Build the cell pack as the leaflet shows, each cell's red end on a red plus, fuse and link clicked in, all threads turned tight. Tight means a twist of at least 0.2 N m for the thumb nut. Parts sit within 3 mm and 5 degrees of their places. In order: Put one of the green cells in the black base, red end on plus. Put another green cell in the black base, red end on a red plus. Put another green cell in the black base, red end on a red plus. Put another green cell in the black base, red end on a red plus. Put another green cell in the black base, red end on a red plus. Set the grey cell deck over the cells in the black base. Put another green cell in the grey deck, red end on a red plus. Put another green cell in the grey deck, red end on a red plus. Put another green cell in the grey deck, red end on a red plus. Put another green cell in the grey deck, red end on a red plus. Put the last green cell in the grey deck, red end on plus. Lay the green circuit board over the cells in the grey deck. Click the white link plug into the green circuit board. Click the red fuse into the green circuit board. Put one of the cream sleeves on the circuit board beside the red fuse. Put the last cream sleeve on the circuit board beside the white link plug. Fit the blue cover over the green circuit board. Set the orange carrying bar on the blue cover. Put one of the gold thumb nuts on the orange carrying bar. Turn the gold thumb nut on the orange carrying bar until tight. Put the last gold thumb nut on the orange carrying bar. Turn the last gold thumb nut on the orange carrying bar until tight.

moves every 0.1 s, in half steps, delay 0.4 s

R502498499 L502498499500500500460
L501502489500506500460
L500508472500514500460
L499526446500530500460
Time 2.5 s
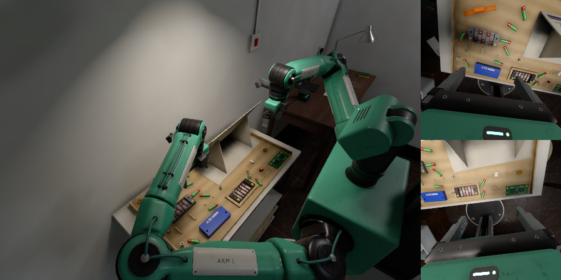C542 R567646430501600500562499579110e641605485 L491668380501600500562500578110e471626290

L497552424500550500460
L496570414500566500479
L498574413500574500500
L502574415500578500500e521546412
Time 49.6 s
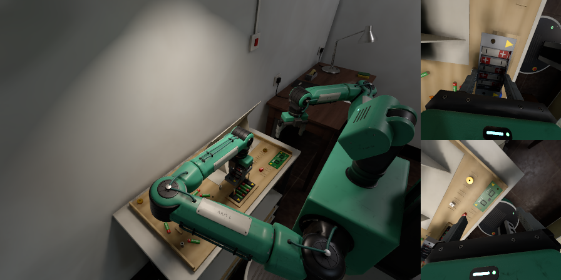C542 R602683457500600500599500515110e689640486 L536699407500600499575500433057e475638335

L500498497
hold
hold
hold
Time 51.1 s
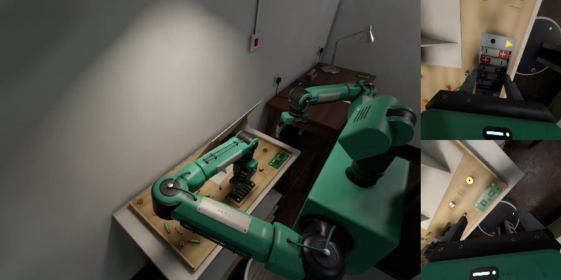C542 R602683457500600500599500515110e689640486 L539702405500600500575500433057e476640338

L500506497
L500506497
L500504497
L500502497
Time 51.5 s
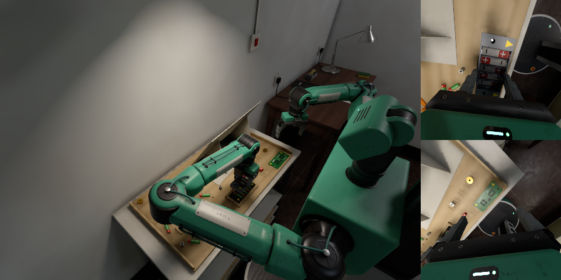C542 R602683457500600500599500515110e689640486 L540704401500600500574500433057e475641335

hold
hold
hold
L500500497
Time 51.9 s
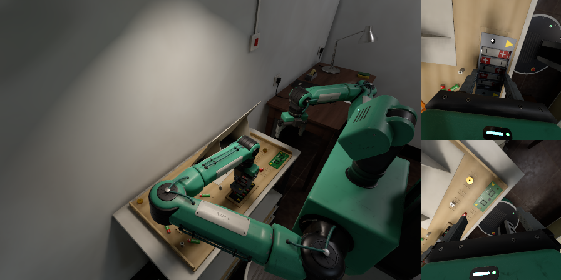C542 R602683457500600500599500515110e689640486 L540705400500600500574500433057e475642335

hold
L500504497
L500508497
L500508497
L500504497
hold
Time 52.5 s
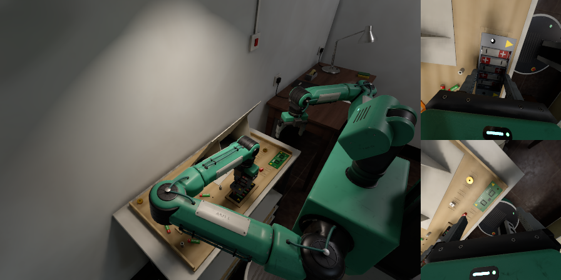C542 R602683457500600500599500515110e689640486 L540705401500600500574500433057e475642335

hold
hold
hold
L500504497
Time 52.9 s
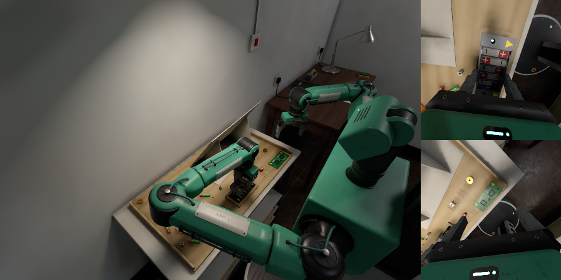C542 R602683457500600500599500515110e689640486 L540706401501600501574500433057e474643335

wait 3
L500500497500498500500
L499500498500496500500
L499500498500498500500
L503500497500504500500
L503498495500506500500
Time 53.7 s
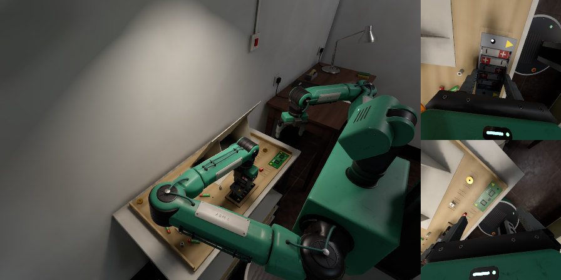C542 R602683457500600500599500515110e689640486 L540707401501600501574500433057e474643335

L501498494500506500500
L499498496500502500500
L499500496500498500500
hold
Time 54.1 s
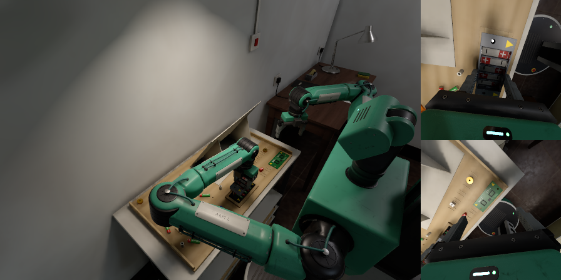C542 R602683457500600500599500515110e689640486 L540707401501600500574500433057e474643335

L500500497
L502500499
hold
hold
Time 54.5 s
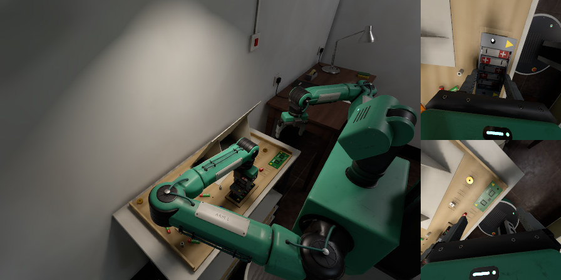C542 R602683457500600500599500515110e689640486 L540707400501600500574500432057e474643335

hold
L500512497
L500528497
L500540497498500501500
L499542496497500503500e503514510
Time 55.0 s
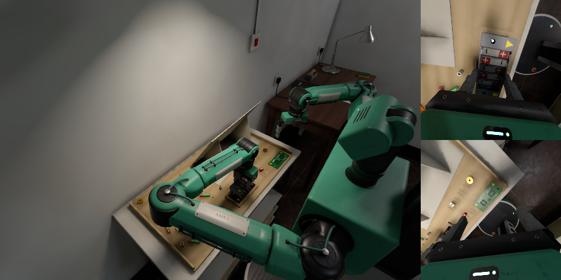C542 R602683457500600500599500515110e689640486 L540707400501600500574500433057e474643335

L500540497e503514510
L500532497500500503500e501516507
Re498496501 L499518496
hold
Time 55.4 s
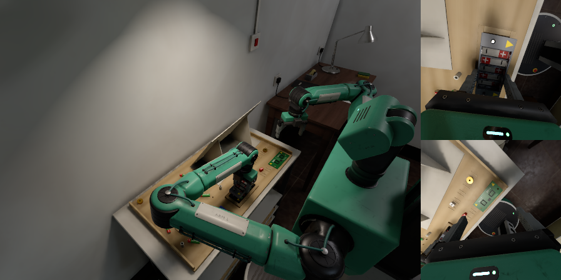C542 R602683457500600500599500515110e689640486 L540714400500600500574500433057e474647336

L500500497
hold
L500500497500500500512
hold
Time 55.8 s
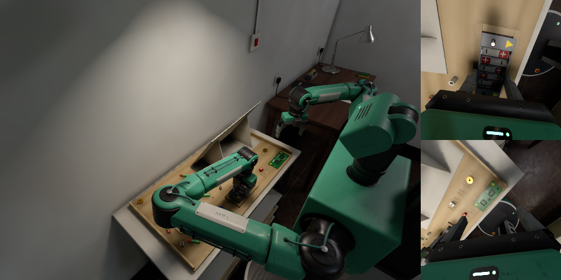C542 R602684457500600500599500515110e690639486 L540720400499600499574500433057e475649337

hold
L500498497
hold
hold
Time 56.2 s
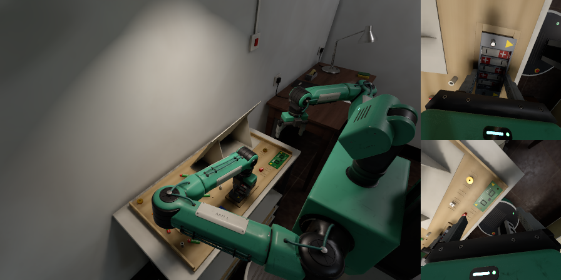C542 R602683457500600500599500515110e689640486 L540720400499600499574500433068e475650337

L500478497
L497454497500496500500
L487428497500476500500e498454486
L475414498500456500500
L458426496503446500500
L441448495503442500500
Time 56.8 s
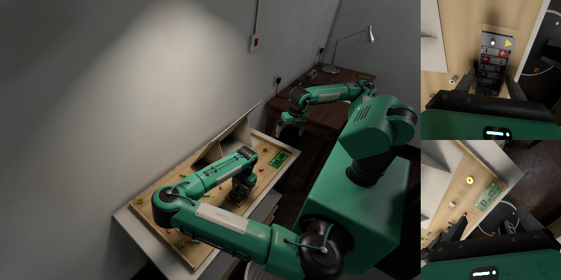C542 R602683457500600500599500515110e689640486 L540717400499600499574500433069e475649337

L424478493502436499500
L413496492502430499500
L411514491501426502500e486504449
L414524494501424502500e488506455
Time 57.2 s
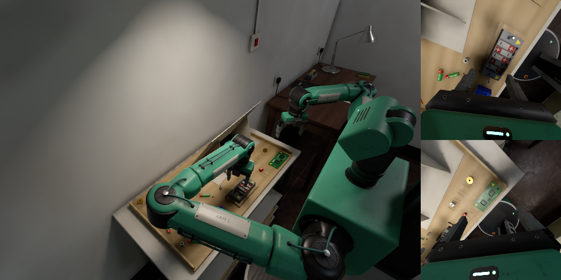C542 R602683457500600500599500515110e689640486 L533702400499600499592501460069e474640331

L415530498501424502500
L410536502502424499500
L407540507503428500500
L411542509501436502500
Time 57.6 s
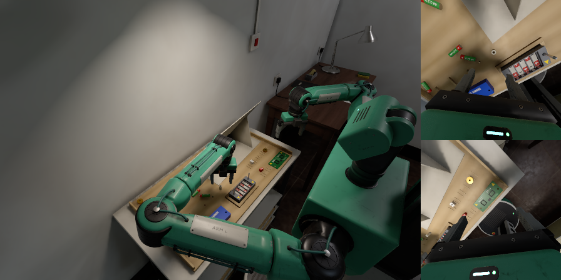C542 R601683457500600500599500515110e689640486 L517701399500600499600500504069e470639319

L431538508501454502500
L457534505501474502500e499512498
L480520501500490500500
hold
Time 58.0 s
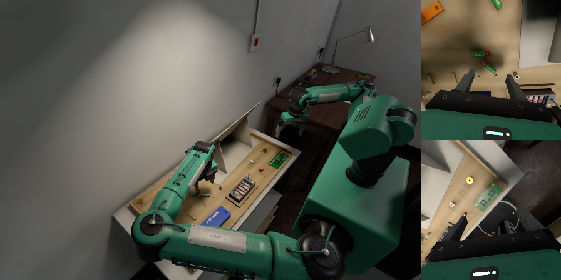C542 R602683457500600500599500515110e690640486 L498709400500600500583500556069e469644313

hold
L503498497501500502500
hold
hold
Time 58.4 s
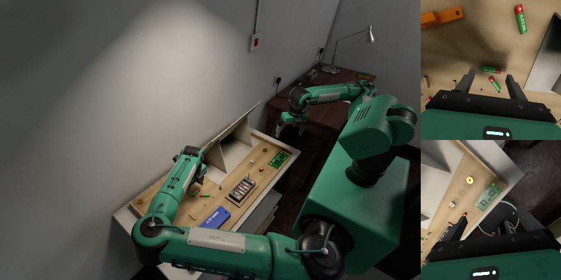C542 R602683457500600500599500515110e690640486 L487716401500600500567500574069e468647312

L500512497500500500495
L500524497
L502532499
L502530499
